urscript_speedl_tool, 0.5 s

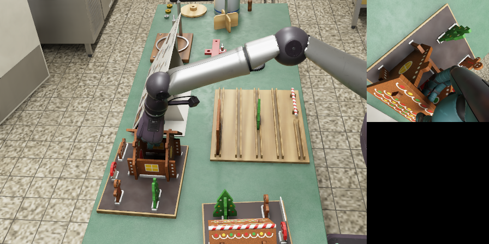R -147 912 1037, -22 67 71, -12 70 -70, 26, tips 15 25 124, 24 67 125, 6 66 125, -10 41 61, -22 40 55. Base. Camera 1058, -4 64 76, 100 6 0

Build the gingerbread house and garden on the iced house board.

speedl(in_tool([0.000, -0.006, -0.049, -0.01, 0.02, 0.01]), a=5)
rq_move(187)
set_thumb([0.000, 0.000, 0.000])
set_index([0.000, 0.000, 0.000])
set_middle([0.000, 0.000, 0.000])
set_ring([0.000, 0.000, 0.002])
set_little([-0.001, 0.000, 0.002])
set_base([0.000, 0.000, 0.000])
